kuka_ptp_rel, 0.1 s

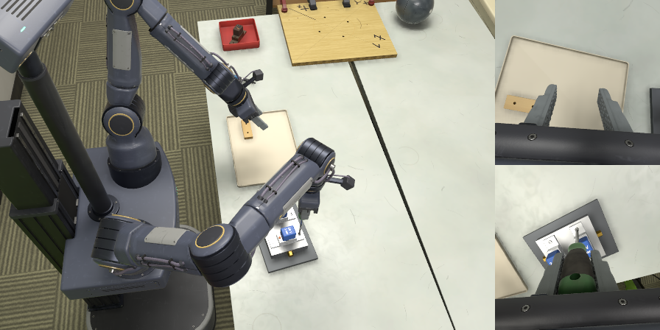R joints 18 46 55 81 -54 86 -124, 522 -138 197, 0 0 -100, -21 -98 0, 32. L joints -2 12 5 127 -69 24 71, 458 206 166, 54 1 -84, 14 -99 8, 51. Torso joints 440. Base. Camera 301 -703 1220, 7 57 -82, 99 -13 0

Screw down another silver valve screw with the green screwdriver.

R: PTP_REL {A1 -0.95, A2 -0.84, A3 -2.08, A4 0.04, A5 1.30, A6 -0.85, A7 9.42}
R: GRIP(1.0)
